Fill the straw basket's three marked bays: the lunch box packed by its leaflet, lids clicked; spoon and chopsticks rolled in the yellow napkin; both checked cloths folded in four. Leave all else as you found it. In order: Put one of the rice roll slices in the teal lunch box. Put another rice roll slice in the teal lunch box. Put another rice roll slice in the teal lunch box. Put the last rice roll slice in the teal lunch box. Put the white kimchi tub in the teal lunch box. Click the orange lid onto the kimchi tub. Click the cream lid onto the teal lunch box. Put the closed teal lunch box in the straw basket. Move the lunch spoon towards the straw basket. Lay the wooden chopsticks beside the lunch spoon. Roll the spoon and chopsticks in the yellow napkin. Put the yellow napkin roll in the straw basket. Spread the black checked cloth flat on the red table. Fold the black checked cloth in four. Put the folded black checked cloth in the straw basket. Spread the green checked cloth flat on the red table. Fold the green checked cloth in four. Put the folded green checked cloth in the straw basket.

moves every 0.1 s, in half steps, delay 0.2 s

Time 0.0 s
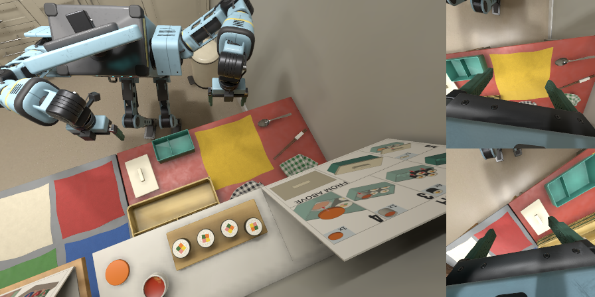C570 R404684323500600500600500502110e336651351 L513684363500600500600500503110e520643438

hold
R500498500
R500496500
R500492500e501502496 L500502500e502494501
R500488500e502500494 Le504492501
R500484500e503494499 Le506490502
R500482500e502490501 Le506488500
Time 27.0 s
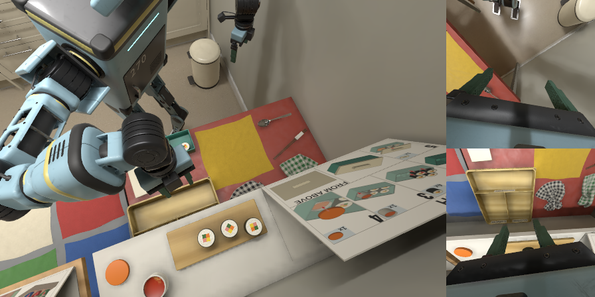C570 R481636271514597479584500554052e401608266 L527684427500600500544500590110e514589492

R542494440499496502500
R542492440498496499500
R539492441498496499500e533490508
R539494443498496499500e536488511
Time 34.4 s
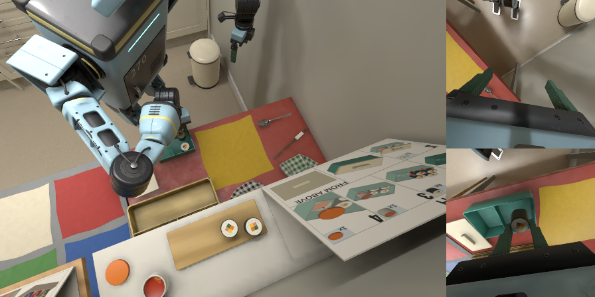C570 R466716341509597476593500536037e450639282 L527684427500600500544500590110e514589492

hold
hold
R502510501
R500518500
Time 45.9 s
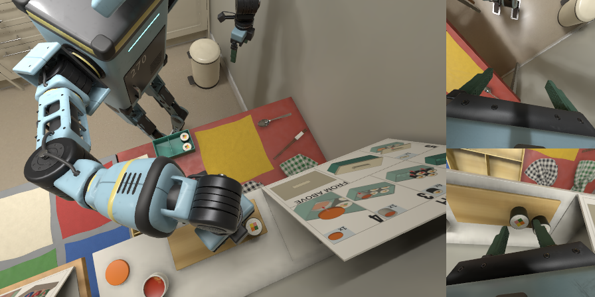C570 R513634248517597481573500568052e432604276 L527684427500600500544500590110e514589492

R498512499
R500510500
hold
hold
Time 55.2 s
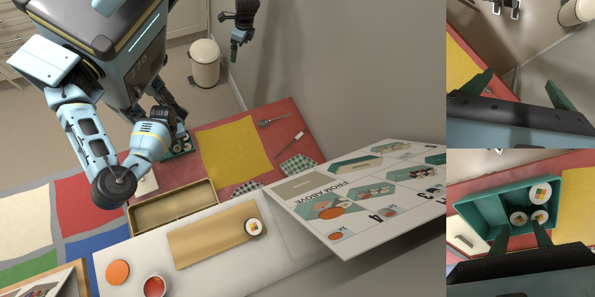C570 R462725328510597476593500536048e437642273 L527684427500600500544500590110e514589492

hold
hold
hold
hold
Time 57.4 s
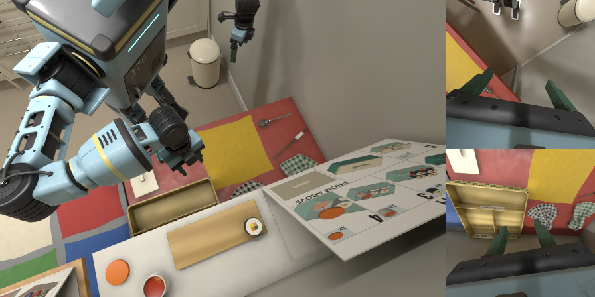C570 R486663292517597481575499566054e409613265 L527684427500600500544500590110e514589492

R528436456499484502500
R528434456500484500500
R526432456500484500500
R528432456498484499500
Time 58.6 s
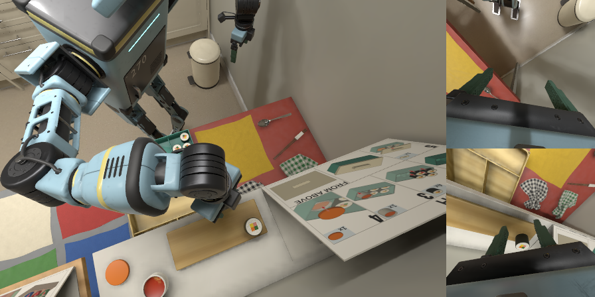C570 R512633262522597488551499586054e424603273 L527684427500600500544500590110e514589492

R531502474
R524504478499500497500
R521504479
R521504479
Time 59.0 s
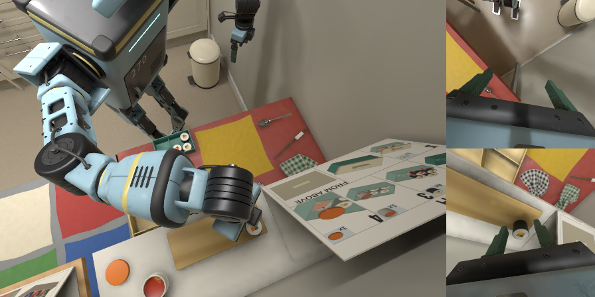C570 R520634254522597488548500588054e436603278 L527684427500600500544500590110e514589492

R520504481
R512502487
hold
hold
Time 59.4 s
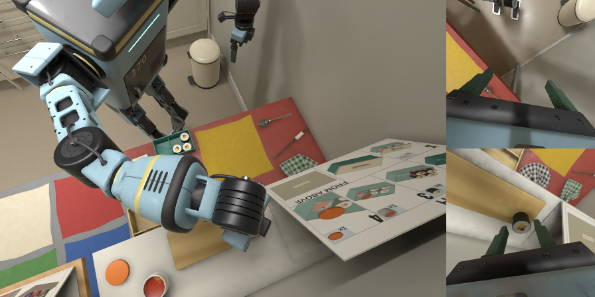C570 R525634250523597488548499588054e443604282 L527684427500600500544500590110e514589492

R500500500
hold
hold
R503504499
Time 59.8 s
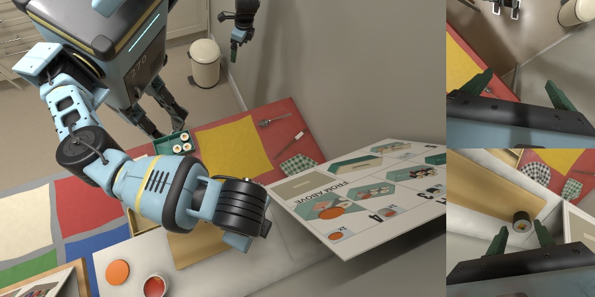C570 R525634250523597488548500588054e443604283 L527684427500600500544500590110e514589492

R505508497500500500497
R507510498
R507510498
R505508497
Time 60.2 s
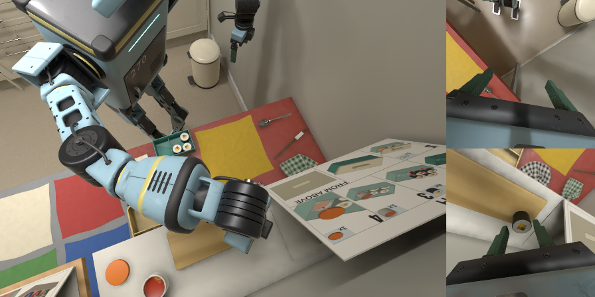C570 R526636250523597488548500588051e444605283 L527684427500600500544500590110e514589492

R503508497
R503510499
R503510499
hold
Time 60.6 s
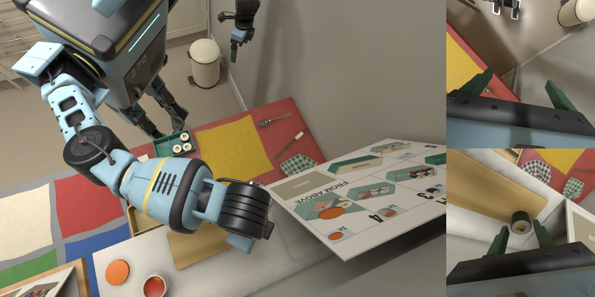C570 R527637249523597488548500588051e445606283 L527684427500600500544500590110e514589492

hold
hold
R500500500500500500497
hold
R500500500500500500497
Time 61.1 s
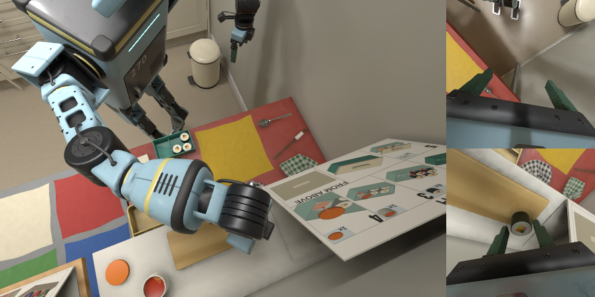C570 R527638249523597488548500588051e445607283 L527684427500600500544500590110e514589492

hold
R500500500500500500497
hold
R500500500500500500497
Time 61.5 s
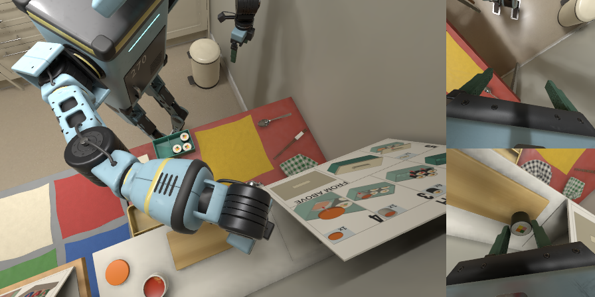C570 R527638249523597488548500588042e445607283 L527684427500600500544500590110e514589492

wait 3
R500500500500500500497
hold
hold
R499498502
R499496502500500500497
R497494501
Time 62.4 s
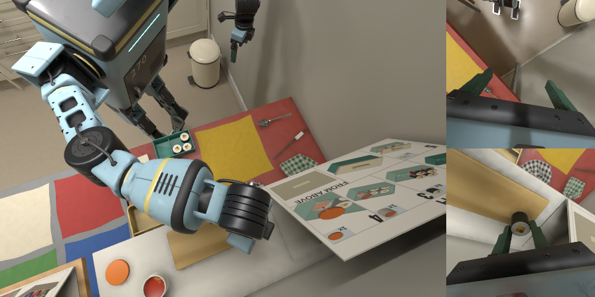C570 R527638249523597488548500588038e445607283 L527684427500600500544500590110e514589492

R497492503
R497492503
R495494503
R486494510500500500497
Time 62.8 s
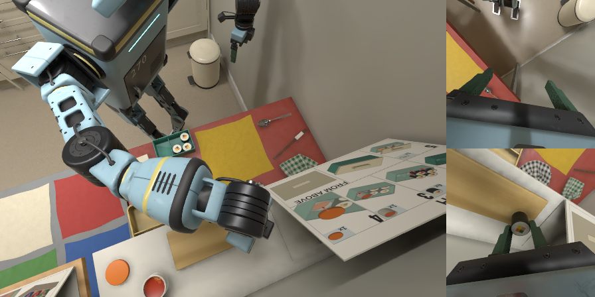C570 R526637250523597488548500588037e445606283 L527684427500600500544500590110e514589492

R475494521
R465492525
R465494525
R467494525
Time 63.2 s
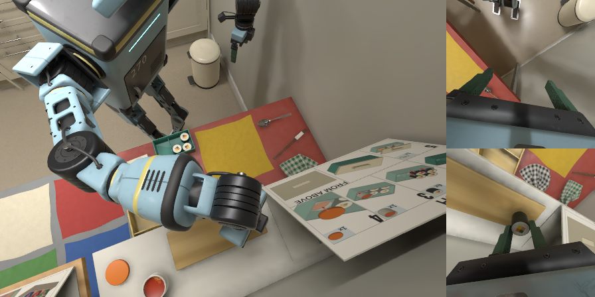C570 R522636253523597487548500588036e440605280 L527684427500600500544500590110e514589492

R466496527
R456498535502506501500
R445502544502512501500e446492479
R440506551500516500500
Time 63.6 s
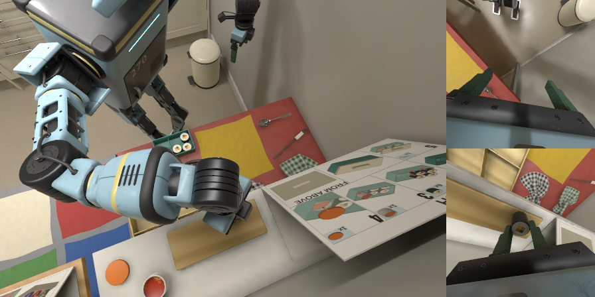C570 R515635259523596487549500587035e430604275 L527684427500600500544500590110e514589492

R440506553500516500500
R440510551501514503500
R443512549502514501500
R454538547502516501500
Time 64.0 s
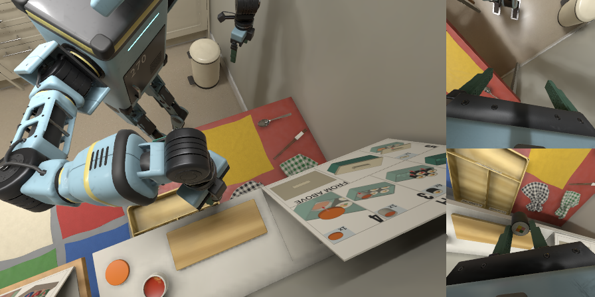C570 R501636270522596484559500581035e417604270 L527684427500600500544500590110e514589492

R466564544502518501500
R472578544501518503500e486516491
R474578544501516503500
R474578544500516500500
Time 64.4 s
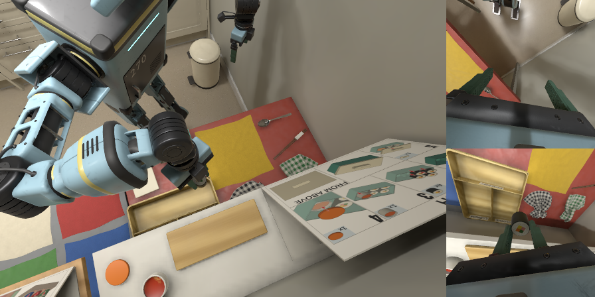C570 R492646280519596482568500573035e410607267 L527684427500600500544500590110e514589492

R472580544500516500500
R472578544502516501500
R472576544502516501500
R473572548500516500500e513514498
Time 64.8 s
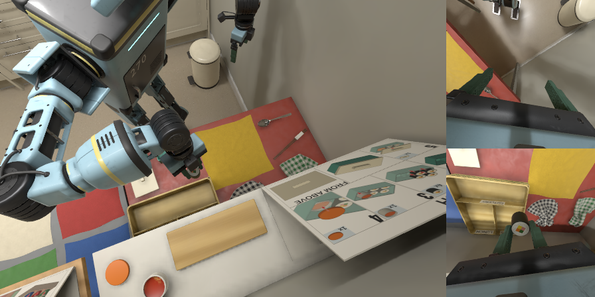C570 R486664290517597480577500564035e409611266 L527684427500600500544500590110e514589492

R475568553500514500500e526506504
R477568556502514501500
R475566553502514501500
R475566553500512500500
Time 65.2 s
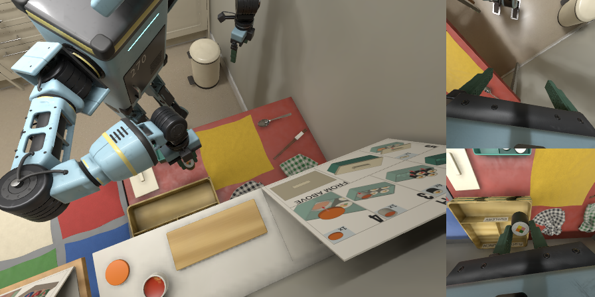C570 R481680301514597478584500554035e412615266 L527684427500600500544500590110e514589492

R475566553500512500500
R475566553500514500500
R475566553500514500500
R475566553502514501500e557534520
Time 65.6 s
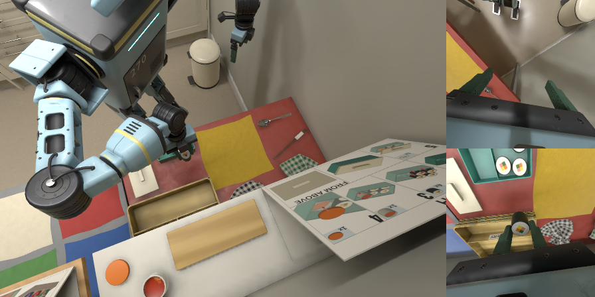C570 R475695312512597477589500545035e421620267 L527684427500600500544500590110e514589492

R474564551502512501500
R473550548500508500500
R470534543
R471528541
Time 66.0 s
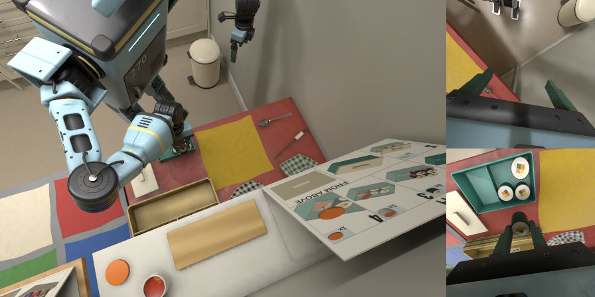C570 R470709324509597476593500537035e434628271 L527684427500600500544500590110e514589492

R469526541
R469528541
R469526539
R472522531
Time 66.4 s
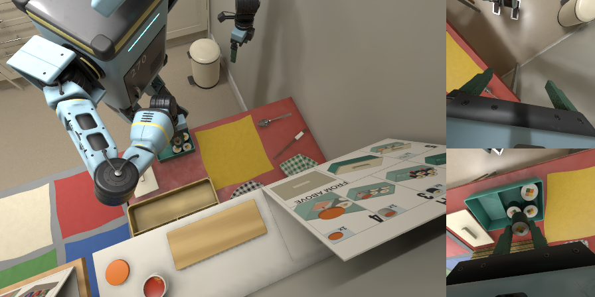C570 R463716333509596475593500536035e442635275 L527684427500600500544500590110e514589492

R475516520
R484508510
R495502503
hold
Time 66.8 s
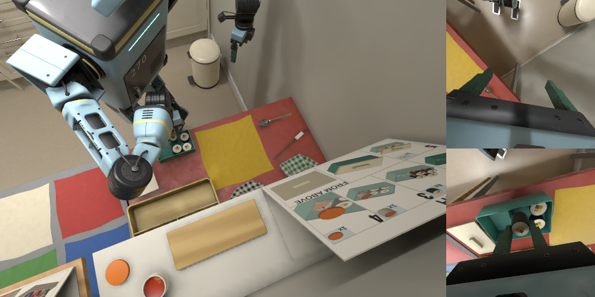C570 R457720339509597476593500536035e447642280 L527684427500600500544500590110e514589492

hold
R498506506e506500506
R497512510e512506510
R496512511
R497510510
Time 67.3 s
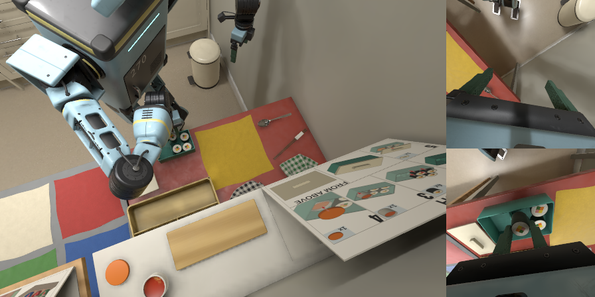C570 R457721340509597476593500536035e448643281 L527684427500600500544500590110e514589492

R501510504
R499512502
R500512500
R500514500
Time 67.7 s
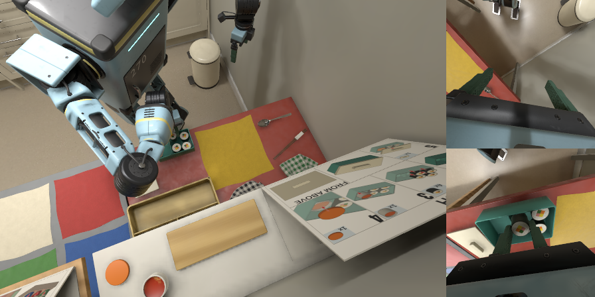C570 R457724342509596475593500536035e450645282 L527684427500600500544500590110e514589492

R500516500
R500516500
R500516500
R500514500
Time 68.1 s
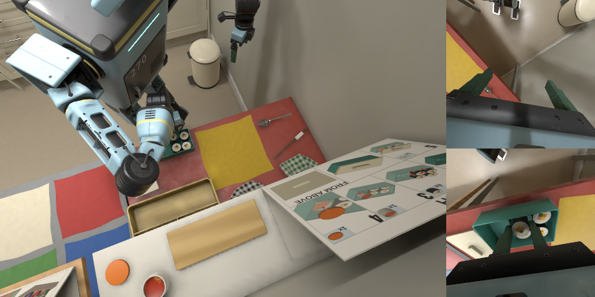C570 R457727342509597475593500536035e450647283 L527684427500600500544500590110e514589492

R500508500
hold
hold
R500500500500500500506
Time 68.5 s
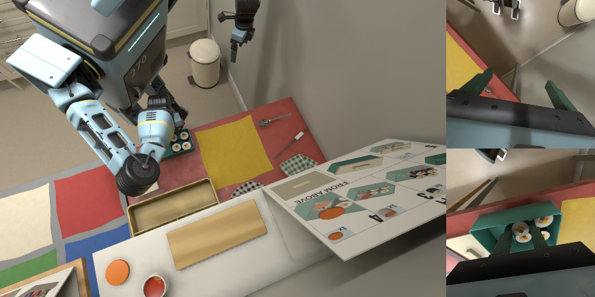C570 R457730342509597476593500536035e450649283 L527684427500600500544500590110e514589492

R501500498500500500513
hold
hold
hold
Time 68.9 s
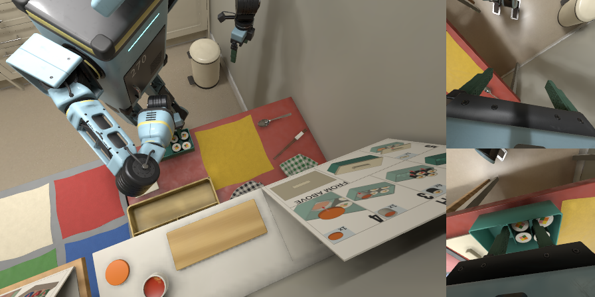C570 R457730341509597476593500536048e450649283 L527684427500600500544500590110e514589492

R503488499
R505476497
R506472495
R506472494500500500504
R512472487
